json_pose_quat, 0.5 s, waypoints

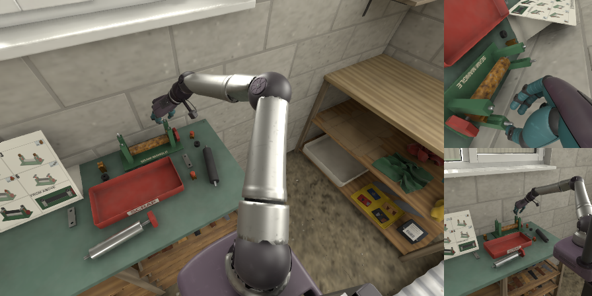R 720 12 174, 47 -5 -88, 3 100 -4, 24, tips 15 28 124, 24 66 126, 6 66 125, -10 40 66, -22 39 59. Base. Camera 10 117 803, 55 -30 -78, -47 -88 0
{"arm": {"position": [0.720, 0.012, 0.174], "rotation": [0.241, 0.007, 0.970, -0.024], "gripper": 0.024, "thumb": [0.015, 0.028, 0.124], "index": [0.024, 0.066, 0.126], "middle": [0.006, 0.066, 0.125], "ring": [-0.010, 0.040, 0.066], "little": [-0.022, 0.039, 0.059]}, "base": [0.000, 0.000, 0.000]}

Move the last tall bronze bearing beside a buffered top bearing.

{"arm": {"position": [0.719, 0.013, 0.091], "thumb": [0.015, 0.027, 0.124], "index": [0.024, 0.067, 0.126], "middle": [0.006, 0.067, 0.125], "little": [-0.021, 0.039, 0.058]}}
